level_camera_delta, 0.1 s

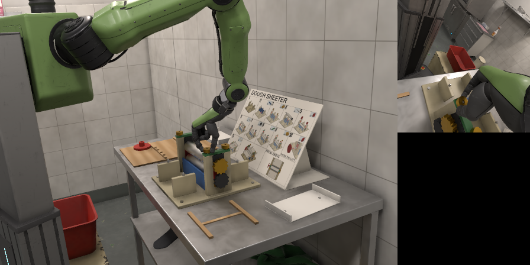R 1 365 1054, 4 100 8, -88 0 47, 9, tips 14 30 124, 15 62 124, 7 44 67, -10 41 59. Base. Camera 533, -2 28 96, 100 6 0

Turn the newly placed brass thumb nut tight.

R498499501497512502491t505535484i506470486m500500498r500500498 B500500500
